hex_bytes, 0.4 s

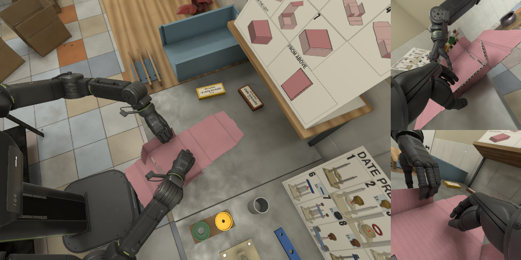R -74 782 232, -11 90 43, 56 -31 77, 4, tips 13 31 105, 18 48 105, 4 48 105, -10 48 102, -23 50 91. L -155 776 314, 17 98 -9, -55 17 81, 43, tips 13 -12 105, 17 -67 105, 4 -67 106, -11 -68 102, -23 -69 92. Base. Camera 1641, -2 92 40, 100 2 0

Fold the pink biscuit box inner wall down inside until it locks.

800800800800800800F5480080080080080080080080080080080080080080080080F80D82E7FD80C80677D800800800800800800800800800800800800800800800800800800
